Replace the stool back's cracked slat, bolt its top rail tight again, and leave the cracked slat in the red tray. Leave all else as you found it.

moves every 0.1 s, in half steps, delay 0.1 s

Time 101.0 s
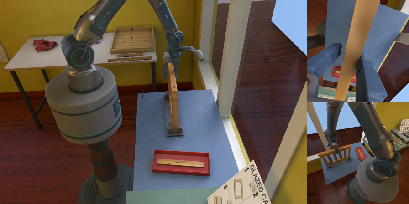C539 R519705554499600500600501502045e475558531

R510392520503500492500
R489416544502498494500
R451470573501494498500
R423516590502492501500
R413532590500490503500
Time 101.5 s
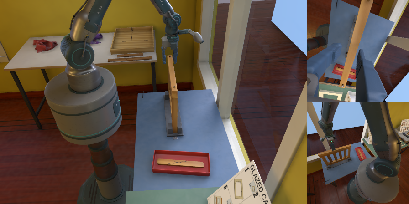C539 R516686564503600502600497504045e462547531

R408536583499488504500
R405538581499488504500
R405538581500488503500
R407538582500488503500
R409544579500488503480
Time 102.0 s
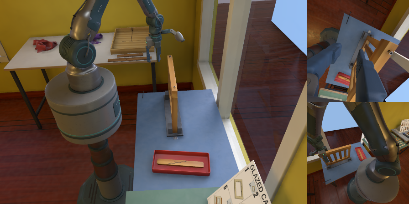C539 R492695587501600501599499514045e455551547

R412552579502490501500
R420566575502492501500
R430580568
R447594560502502501500
R462608549500506503500
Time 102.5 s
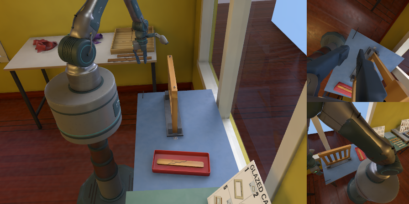C539 R470712607500600499598500522025e447564567

R476618537500510503500
R489624527500514500500
R500626520501514498500
R505626516503516500500
R507622513504516498500
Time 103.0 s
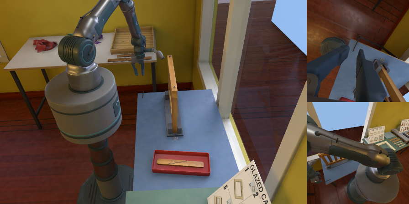C539 R465744617499600498599501512025e449591584

R507616510504514498500
R504600508504510498500
R503580502
R501552498
R500522497
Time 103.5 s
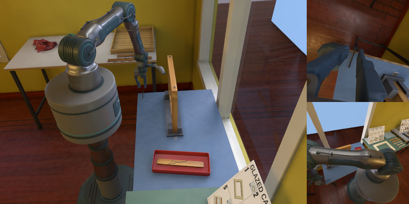C539 R467772621499600499600501502025e452619589

hold
hold
hold
R494518498502504501500
R490538497502506501500
